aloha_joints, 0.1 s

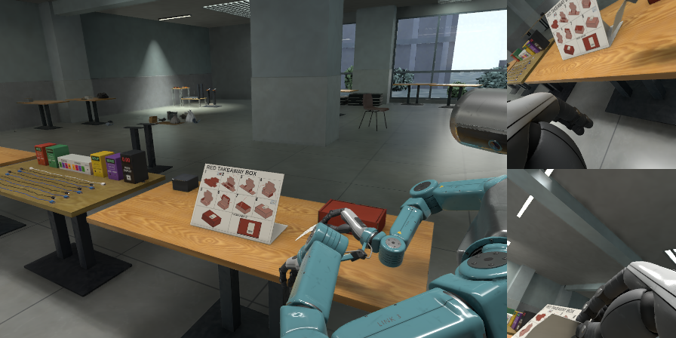R joints 79 31 -106 116 -37 -103 124, 574 -112 957, 91 7 -40, 40 -36 84, 0, tips 15 43 124, 22 51 124, 5 50 125. L joints 75 60 -66 133 53 -75 51, 461 192 916, 0 0 -100, -94 34 1, 96, tips 15 9 124, 21 -102 126, 4 -103 125. Torso joints 238. Base. Camera 74 769 1451, 65 -70 -29, -74 -67 -3
[1.304, 1.053, -1.150, 2.328, 0.933, -1.316, 0.887, 1.00, 0.015, 0.009, 0.124, 0.021, -0.102, 0.126, 0.004, -0.103, 0.125, 1.379, 0.533, -1.854, 2.025, -0.654, -1.806, 2.167, 0.00, 0.015, 0.043, 0.124, 0.022, 0.051, 0.124, 0.005, 0.050, 0.125, 0.238, 0.000, 0.000, 0.000]

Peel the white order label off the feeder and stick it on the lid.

[1.305, 1.051, -1.151, 2.326, 0.933, -1.317, 0.887, 1.00, 0.015, 0.010, 0.124, 0.021, -0.103, 0.126, 0.004, -0.103, 0.126, 1.379, 0.534, -1.854, 2.024, -0.653, -1.805, 2.168, 0.00, 0.017, 0.056, 0.119, 0.020, 0.041, 0.120, 0.005, 0.045, 0.123, 0.238, -0.010, -0.035, 0.033]
